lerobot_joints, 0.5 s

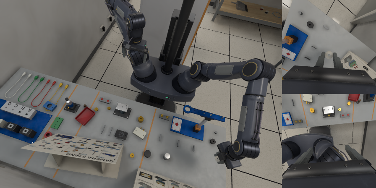R joints -40 -31 4 125 -13 100 42, 156 -201 354, 0 0 -100, 0 -100 0, 110. L joints 16 32 -1 83 -22 61 112, 504 383 168, 0 1 -100, 87 49 1, 27. Torso joints 520. Base. Camera 778 -17 1002, -52 -10 -85, -29 95 7
{"right_j1.pos": -39.6, "right_j2.pos": -31.3, "right_j3.pos": 3.5, "right_j4.pos": 125.0, "right_j5.pos": -13.0, "right_j6.pos": 99.6, "right_j7.pos": 41.7, "right_grip.pos": 100, "left_j1.pos": 16.1, "left_j2.pos": 31.9, "left_j3.pos": -1.2, "left_j4.pos": 82.9, "left_j5.pos": -21.6, "left_j6.pos": 60.5, "left_j7.pos": 112.1, "left_grip.pos": 24, "t1.pos": 520.1, "forward.pos": 0.0, "left.pos": 0.0, "turn_left.pos": 0.0}

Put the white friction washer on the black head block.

{"right_j1.pos": -39.6, "right_j2.pos": -31.4, "right_j3.pos": 3.5, "right_j4.pos": 125.1, "right_j5.pos": -13.1, "right_j6.pos": 99.5, "right_j7.pos": 41.6, "right_grip.pos": 100, "left_j1.pos": 12.9, "left_j2.pos": 12.8, "left_j3.pos": 2.2, "left_j4.pos": 98.2, "left_j5.pos": -22.1, "left_j6.pos": 66.9, "left_j7.pos": 102.9, "left_grip.pos": 20, "t1.pos": 520.2, "forward.pos": 0.1, "left.pos": 0.0, "turn_left.pos": 0.0}
